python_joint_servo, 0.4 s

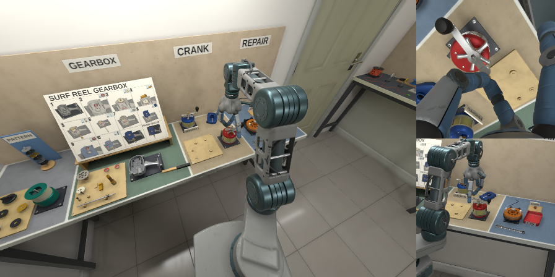R joints 22 -29 14 90 -1 76 -103, 595 -12 158, 0 0 -100, -36 93 0, 0, tips 0 -5 157, 97 0 156, 0 9 158, -98 0 155. Torso joints 544. Camera 20 154 667, 68 -8 -72, -11 -99 0
arm.servo_j([0.382, -0.506, 0.240, 1.568, -0.017, 1.334, -1.801])
arm.gripper.move(0.000)
arm.move_thumb(0.000, -0.005, 0.157)
arm.move_index(0.097, 0.000, 0.156)
arm.move_middle(0.000, 0.009, 0.158)
arm.move_ring(-0.098, 0.000, 0.155)
torso.move(0.544)

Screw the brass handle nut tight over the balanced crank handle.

arm.servo_j([0.438, -0.517, 0.287, 1.546, 0.009, 1.314, -2.058])
arm.move_thumb(0.000, 0.009, 0.148)
arm.move_index(0.098, 0.000, 0.156)
arm.move_middle(0.000, -0.014, 0.142)
arm.move_ring(-0.097, 0.000, 0.156)
